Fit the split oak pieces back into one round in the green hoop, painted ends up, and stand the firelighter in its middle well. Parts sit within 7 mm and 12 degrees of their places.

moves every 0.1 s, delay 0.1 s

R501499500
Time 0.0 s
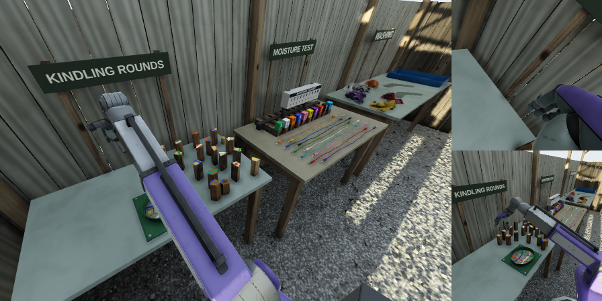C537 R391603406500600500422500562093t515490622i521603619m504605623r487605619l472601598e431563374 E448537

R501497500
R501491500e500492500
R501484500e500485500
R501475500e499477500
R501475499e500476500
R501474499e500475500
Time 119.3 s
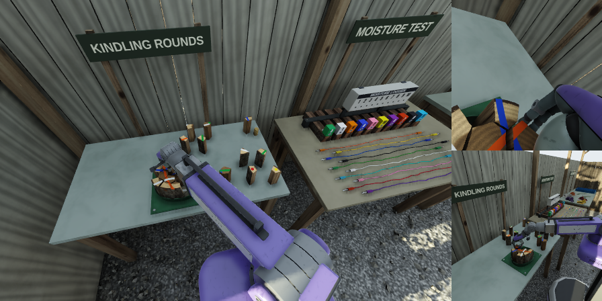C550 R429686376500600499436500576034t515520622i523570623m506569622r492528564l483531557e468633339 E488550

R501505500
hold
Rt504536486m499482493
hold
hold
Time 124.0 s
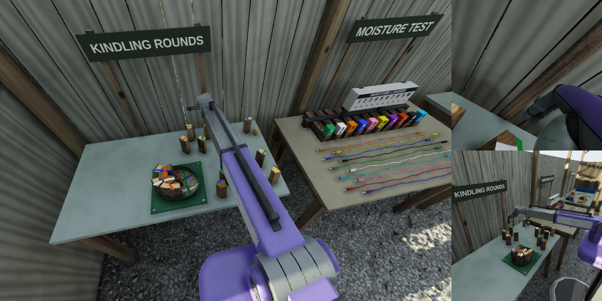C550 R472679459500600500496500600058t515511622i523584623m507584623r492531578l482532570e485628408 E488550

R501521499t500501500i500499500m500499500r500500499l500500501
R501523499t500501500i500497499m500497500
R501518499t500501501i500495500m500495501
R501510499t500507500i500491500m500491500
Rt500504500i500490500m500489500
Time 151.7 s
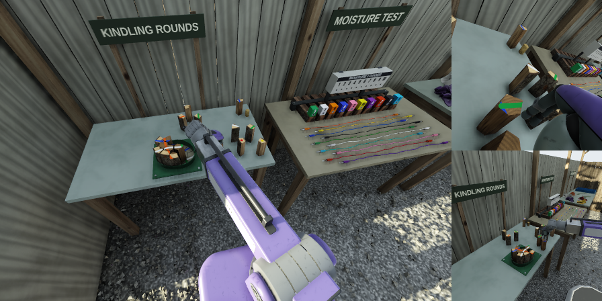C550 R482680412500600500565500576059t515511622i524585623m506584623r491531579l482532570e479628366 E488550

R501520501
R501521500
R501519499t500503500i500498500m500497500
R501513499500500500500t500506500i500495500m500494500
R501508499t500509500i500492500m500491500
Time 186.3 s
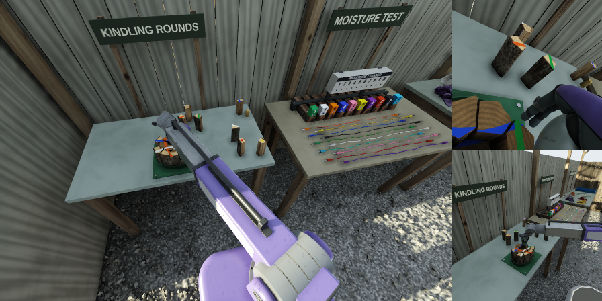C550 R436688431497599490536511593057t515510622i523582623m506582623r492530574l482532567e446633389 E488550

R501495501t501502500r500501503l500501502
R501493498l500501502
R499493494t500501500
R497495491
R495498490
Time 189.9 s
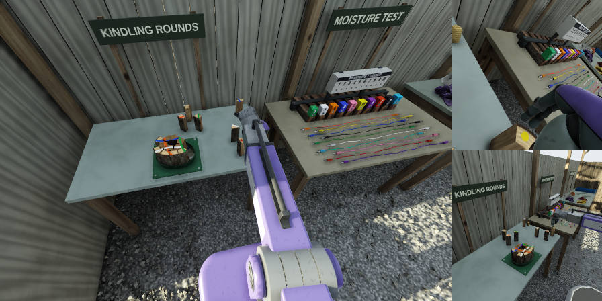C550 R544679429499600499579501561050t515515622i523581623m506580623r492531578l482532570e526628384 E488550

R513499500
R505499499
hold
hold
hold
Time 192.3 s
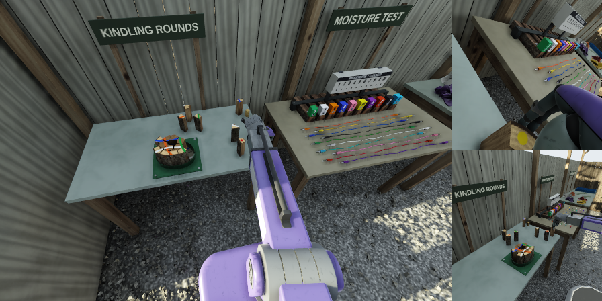C550 R551690429500600500582500557037t515519622i523569623m506574623r491531579l481532571e530637385 E488550

Rt502524494i499489497m500487497r500499496l501500497
Rt503529491i498487496m499485496l502499496
Ri498484495r500499496
Rt503527491i498482496m499488496r500499496l502500496
Rm500488496r500499496l502500496
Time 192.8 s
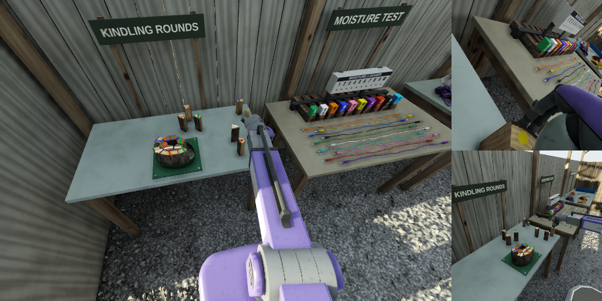C550 R550690429500600500582500557030t515523622i524567623m506569622r492530575l483531566e530637385 E488550

Rr500499496l501499496
Rr500499496l501499496
hold
R501496499500499500500t504528490r500499496l500500497
R501492499500497500500
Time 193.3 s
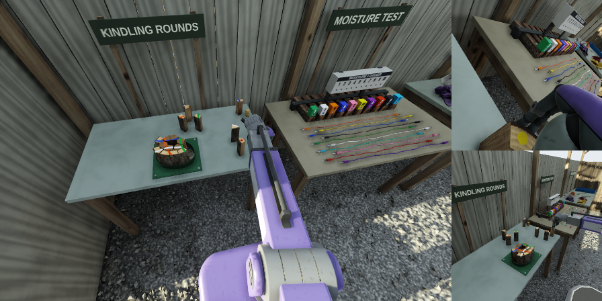C550 R550690429500600500582500557030t514523622i525567623m506569622r492529570l484530560e530637385 E488550

R501481499500494500500r500499496l500501498
R500467500500490500500
R500454500500486500500
R500445499500483501500r500501498
R500441499500481501500t505531488i496481494m499487495
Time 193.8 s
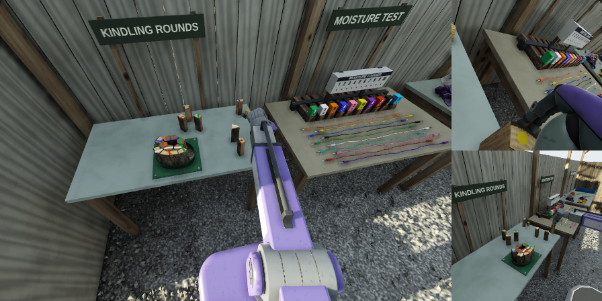C550 R550677429500600500573500569030t514523622i525567623m506569622r492528566l483531557e532628382 E488550

R499441499500480500500t505534486i496479493m499485494r500501498
R490448499500479500500t506536484i496478493m499484493r500501497
R477462498500478500500
R463478497500478500500
R453490497501478500500i498477493
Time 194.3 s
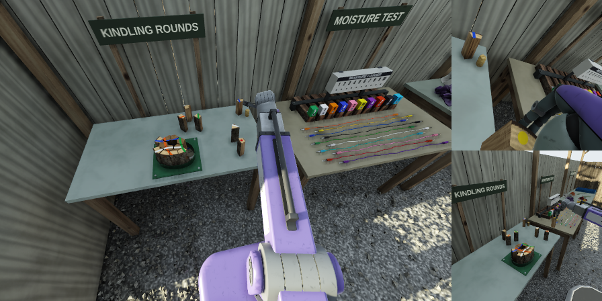C550 R545654429500600499546500589030t516523622i522568623m505568622r492529564l483531557e536608378 E488550

R448497497501478501500
R445500497500478501500
R445500496500478501500t503536485
R445500496500478501500
R445500496500478501500
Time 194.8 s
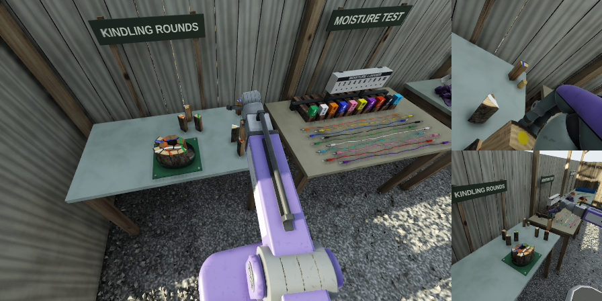C550 R520653427501600500512500599030t516523622i523568623m505568622r492529564l483531557e524606375 E488550

R445500497500477501500
R445500497500478501500
R446500496500478501500
R445500496500478501500
R445500496500478501500
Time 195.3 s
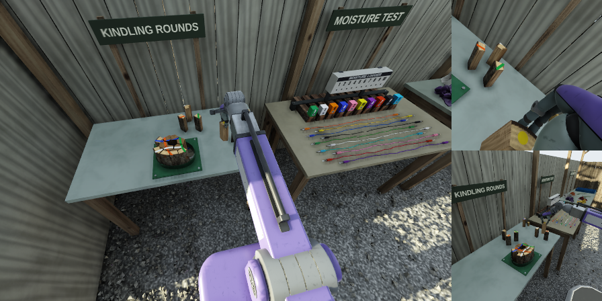C550 R495653426501600500476500597030t515523622i523567623m505568622r492529564l483531557e511606375 E488550

R445500497500478501500
R445500497500478501500
R445500497499477501500
R445500496499478501500t503536484m500485494l501500500
R445500496500478501500
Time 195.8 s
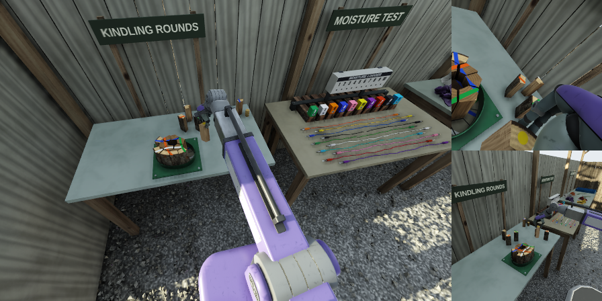C550 R469653425501600500443500582030t515523622i523567623m505568622r492529564l483531557e497606380 E488550

R445500496500478501500
R446500497500478501500
R446499497499478501500
R445499497500478501500
R446499497500478501500
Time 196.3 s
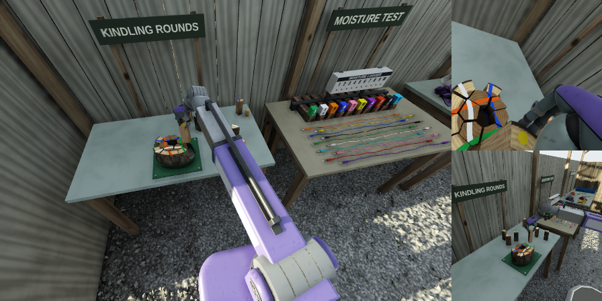C550 R443654424500600500418500557030t514523622i523567623m505569622r492529564l483531556e480606387 E488550

R446500497500478501500
R445499496499478501500
R445499496499478501500
R445499496500477500500
R447499497500478500500
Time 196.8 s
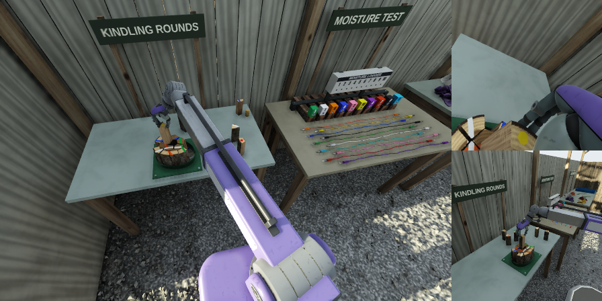C550 R417654423500600500403500525030t514523622i523567623m505569622r492529564l483531556e460606396 E488550

R450499497500479501500
R458499497500483501500
R471499498500488501500
R484498498500493501500
hold
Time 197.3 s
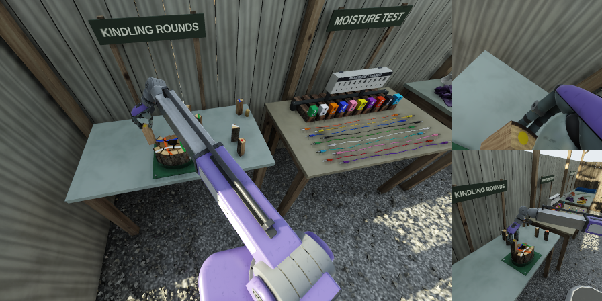C550 R397654422500600500400500497030t514523622i523567623m505569622r492529564l483531556e440606405 E488550

hold
hold
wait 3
R502497499
hold
hold
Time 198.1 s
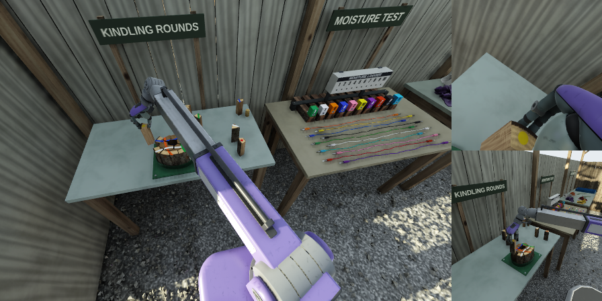C550 R396654422499600500400499495030t514523622i523567623m505569622r492529564l483531556e438606406 E488550

Rt503535485l500500501
hold
hold
R501501499499500499500
R501505499
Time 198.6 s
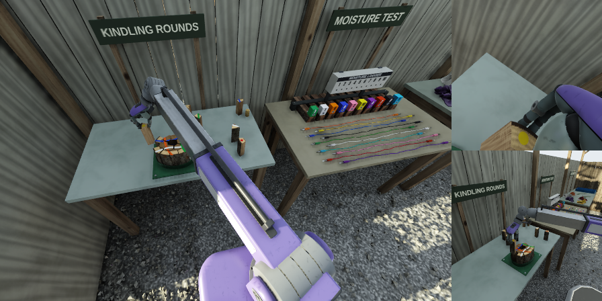C550 R396654422499600500400499495030t513524622i523567623m505569622r492529564l483531557e438606406 E488550

R501512499
R501518499500501499500
R502522499
R502525499501500498500
R504526498501500496500
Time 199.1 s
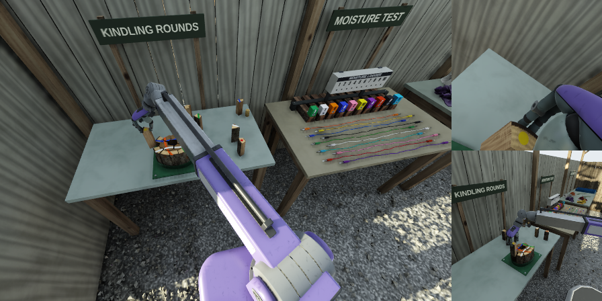C550 R396662422501600499400501496030t513524622i523567623m505569622r492529564l483531557e438611406 E488550

R505526497502500494500
R506526497502500494500
R506526497502500495500
R504526498501500497500
R503526499500500498500
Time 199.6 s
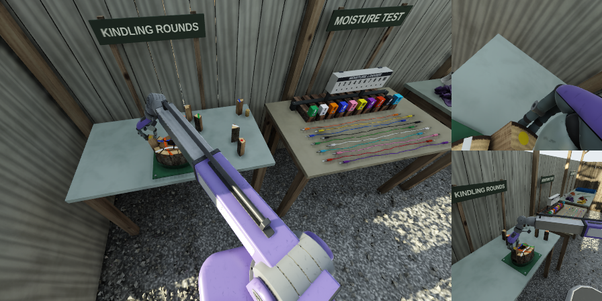C550 R398675421509600501401510496030t513524622i523567623m505569622r492529564l483531557e436621404 E488550

R501525499t505535485m500484494
R501522499501500499500
R501519499501500499500
R501514499
R502510500
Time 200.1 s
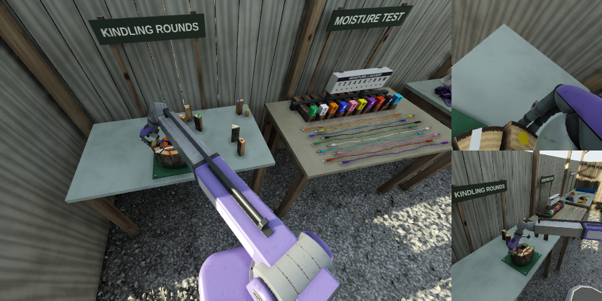C550 R398686421511599502401511496030t514524622i523567623m506569622r492529564l483531557e435631404 E488550

R502505499
hold
R501499499
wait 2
Rt503519494i499488497m500492497r500500499
Rt500501500i500501500m500501500r500500501
Rt500499500r499500500
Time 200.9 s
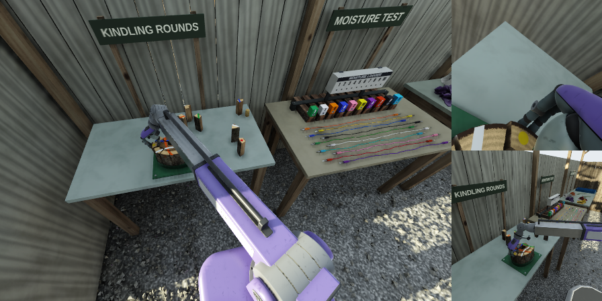C550 R398689421512599502401512496030t514523622i524568623m506569622r492529564l483531557e435633404 E488550

Rr500500499
Rt500499500i499500500m500501500r500500499
Ri500501500
Rt500495500i500505500m500505500r500500501
Rt501493500i500509499m500507500r500500505l499501504
Rt502493500i500507499r499501510l500500506
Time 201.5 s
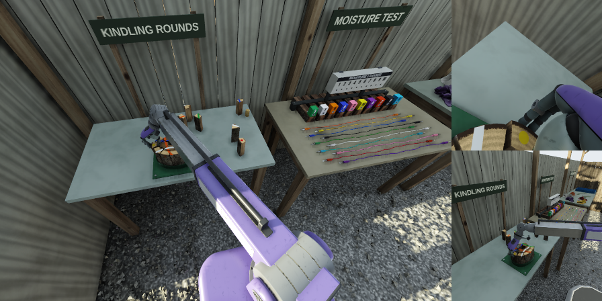C550 R398689421512599502401512496036t513521622i523571623m506573622r493529565l483531557e435633404 E488550

Ri500503500l500500510
Rm501500500r499502507l500501507
R501499500t502496501i500499500m501498500r500502504l500501506
R500498499500500500500
R499497499r500500501l500501503
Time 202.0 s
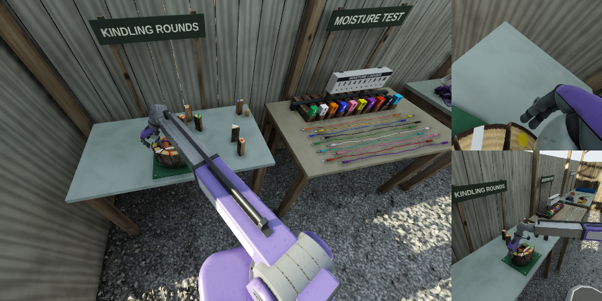C550 R398689421512599502401512496044t515518621i523577623m506578623r491531576l482532567e435633404 E488550

R500494499r500500501
R502491500l500500502
R506491501t500499500
R511494502l500500501
R514497502t499500500
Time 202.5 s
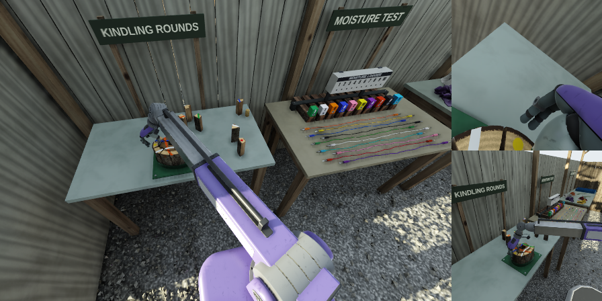C550 R398686421512599502401512496046t516516622i523577623m507577622r492531578l482532570e435631404 E488550

R513498502
R509500501
R505500501
Rt498495501
hold
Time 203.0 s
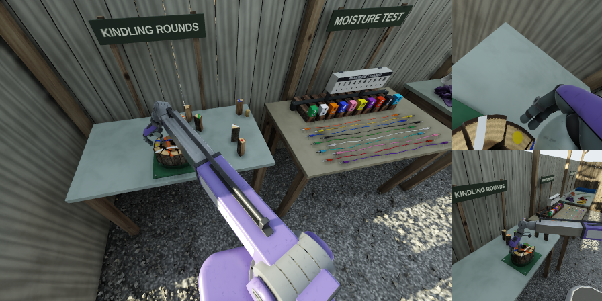C550 R403685422512599502401512496041t516521621i523577623m507577622r492531578l482532570e438631405 E488550

Rt498494501
R502500500t498493501
R502494500t498493501
R502487500t498490501i501502500m500502500
R503480499500499500500t498491501i501503500m500503500
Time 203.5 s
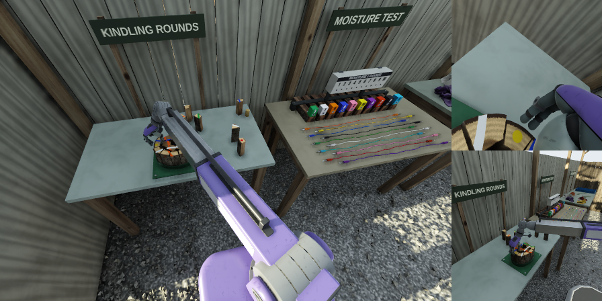C550 R403685422512599502401512496043t515519622i523577623m507577622r492531578l482532570e439630405 E488550

R505477499500497501500t500499500
R512483499500493501500t501503499
R521492499499488502500
R528498499499483503500t501502500
R533499499499481503500
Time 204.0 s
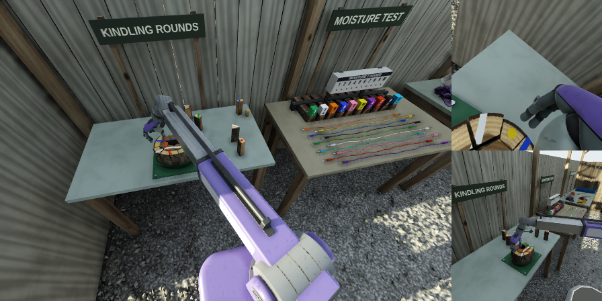C550 R407678422511599503401511488050t515515622i524580623m507579623r492531578l482532570e442624407 E488550

R534499500499480503500
R534498499498480502500
R534499500498480502500
R534499500498480502500
R534499500498480502500
